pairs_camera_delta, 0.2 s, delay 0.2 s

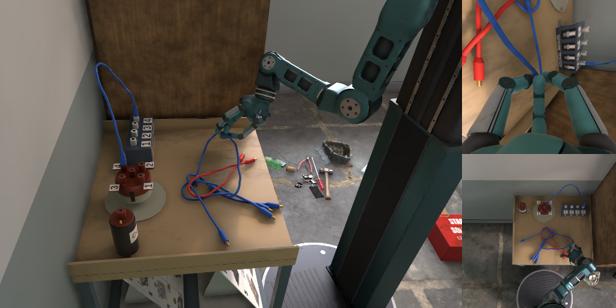R -26 -65 1100, -79 54 27, -54 -84 11, 6, tips 0 -9 152, 10 6 154, 11 -7 130. Base. Camera 705, 5 -79 -62

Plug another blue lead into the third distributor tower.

position x=-29 y=-37 z=-10 rotation rx=-0.9 ry=+8.1 rz=+8.2 grip=-6 thumb thumb_x=+0 thumb_y=+2 thumb_z=-1 index index_x=-4 index_y=-2 index_z=-2 middle middle_x=+0 middle_y=+0 middle_z=+0 | base forward=+0 left=+0 turn_left=+0.0
